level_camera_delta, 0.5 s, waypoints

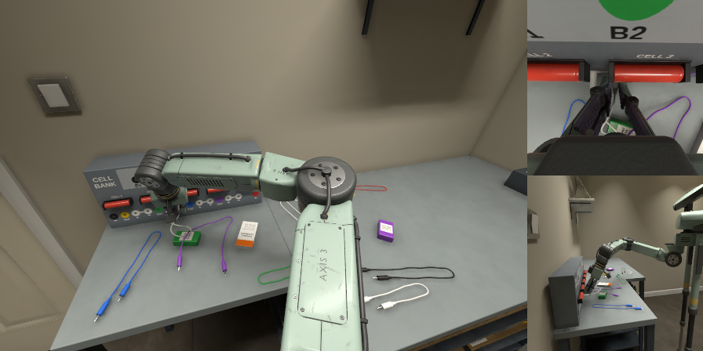R -269 461 537, -13 88 47, 96 0 27, 12. Base. Camera 518, 0 53 85, 100 0 0

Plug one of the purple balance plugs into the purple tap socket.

R502493494500500500509 B500500500
